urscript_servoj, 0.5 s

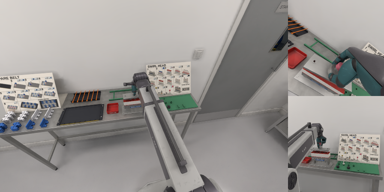R joints -6 99 83 -1 -61 10, 717 84 192, 1 10 -100, 100 -5 1, 28, tips 17 23 121, 24 65 123, 8 67 122, -8 28 65, -17 31 57. Torso joints 680. Base. Head -12 43. Camera 35 154 786, 72 -15 -68, -21 -98 0
servoj([-0.0972, 1.7293, 0.083, -0.0093, -1.0692, 0.1777])
rq_move(178)
set_thumb([0.017, 0.023, 0.121])
set_index([0.024, 0.065, 0.123])
set_middle([0.008, 0.067, 0.122])
set_ring([-0.008, 0.028, 0.065])
set_little([-0.017, 0.031, 0.057])
set_torso([0.680])
set_base([0.000, 0.000, 0.0000])
set_head([-0.2098, 0.7498])

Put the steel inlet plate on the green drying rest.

servoj([-0.0984, 1.7157, 0.082, -0.0104, -1.0560, 0.1794])
rq_move(221)
set_thumb([0.021, 0.062, 0.103])
set_index([0.021, 0.044, 0.116])
set_middle([0.006, 0.046, 0.112])
set_ring([-0.008, 0.028, 0.063])
set_little([-0.016, 0.030, 0.058])
